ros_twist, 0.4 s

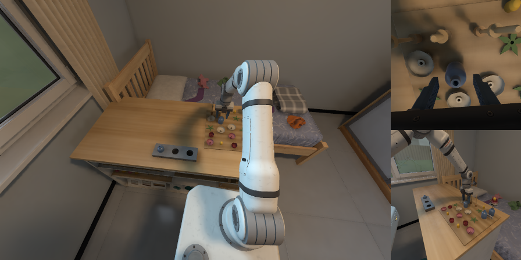R 666 93 74, 0 0 -100, 6 -100 0, 57. Base. Camera -2 163 757, 60 11 -79, 17 -98 0

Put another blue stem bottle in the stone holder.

twist: {linear: {x: 0.001, y: 0.001, z: -0.052}, angular: {x: 0.00, y: 0.01, z: 0.00}}
gripper: {position: 0.017}
cmd_vel: {linear: {x: 0.000, y: 0.000}, angular: {z: 0.000}}
